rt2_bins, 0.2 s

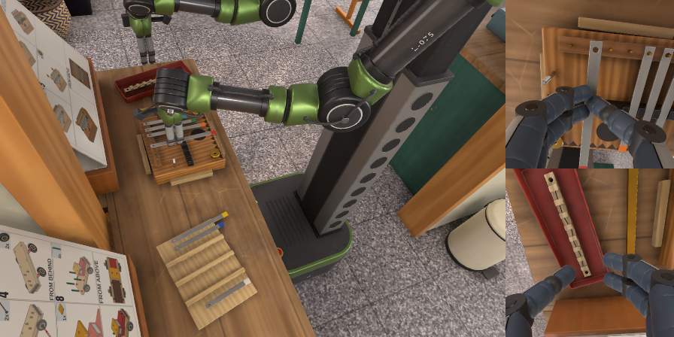R 527 -344 147, 0 0 -100, -1 100 0, 28, tips 0 -23 145, 12 22 147, -12 22 147. L 522 -43 103, 0 1 -100, 2 -100 -1, 0, tips 0 6 145, 12 -7 147, -12 -7 147. Base. Camera 618 556 808, -30 -51 -81, -92 36 12

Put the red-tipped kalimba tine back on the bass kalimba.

0 128 128 128 128 128 128 198 128 128 128 128 128 128 128 128 128 128 113 121 128 128 128 255 128 128 128 128 128 128 128 128 128 128 128 128
